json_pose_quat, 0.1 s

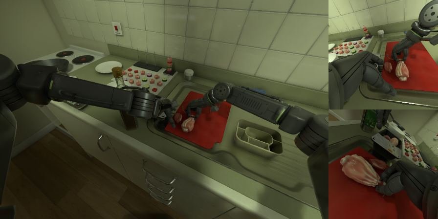R 579 -128 11, -12 8 -99, 51 86 1, 12, tips 13 24 105, 21 46 107, 5 52 105, -8 34 55, -18 33 50. L 494 -29 106, -1 -47 -88, -100 1 0, 78, tips 13 7 104, 18 -82 106, 3 -86 105, -10 -86 102, -24 -85 87. Base. Head 1 44. Camera 137 1 491, 72 1 -70, 2 -100 0
{"right": {"position": [0.579, -0.128, 0.011], "rotation": [0.069, -0.265, -0.961, -0.022], "gripper": 0.012, "thumb": [0.013, 0.024, 0.105], "index": [0.021, 0.046, 0.107], "middle": [0.005, 0.052, 0.105], "ring": [-0.008, 0.034, 0.055], "little": [-0.018, 0.033, 0.050]}, "left": {"position": [0.494, -0.029, 0.106], "rotation": [0.174, 0.681, -0.691, 0.171], "gripper": 0.078, "thumb": [0.013, 0.007, 0.104], "index": [0.018, -0.082, 0.106], "middle": [0.003, -0.086, 0.105], "ring": [-0.010, -0.086, 0.102], "little": [-0.024, -0.085, 0.087]}, "base": [0.000, 0.000, 0.000], "head": [0.016, 0.768]}

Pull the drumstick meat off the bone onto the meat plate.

{"right": {"position": [0.578, -0.130, 0.010], "rotation": [0.071, -0.272, -0.960, -0.021], "gripper": 0.000, "thumb": [0.013, 0.029, 0.104], "index": [0.020, 0.039, 0.104], "middle": [0.005, 0.051, 0.105], "ring": [-0.009, 0.034, 0.055], "little": [-0.018, 0.033, 0.051]}, "left": {"gripper": 0.079, "thumb": [0.013, 0.007, 0.105], "index": [0.018, -0.085, 0.105], "middle": [0.003, -0.087, 0.105], "ring": [-0.011, -0.086, 0.102], "little": [-0.024, -0.086, 0.087]}, "head": [0.018, 0.768]}
